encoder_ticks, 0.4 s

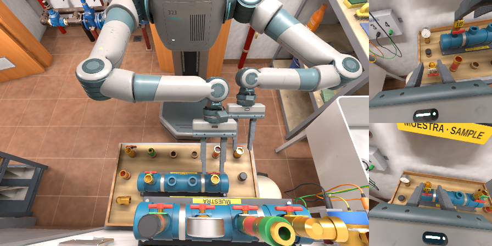R joints 98 4 -95 99 -134 88 95, 709 108 181, 77 3 -64, 3 -100 0, 46. L joints 75 52 -81 140 -147 92 86, 599 230 99, 74 2 -67, 3 -100 1, 46. Torso joints 686. Base. Camera 835 49 796, -43 -6 -90, -5 100 -4
3158,2095,970,3171,529,3050,3134,46,2898,2636,1125,3637,376,3099,3021,46,686,0,0,2048

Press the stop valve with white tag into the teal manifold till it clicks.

3163,2254,961,3350,516,3051,3142,46,2900,2636,1126,3637,380,3099,3020,46,684,0,0,2048
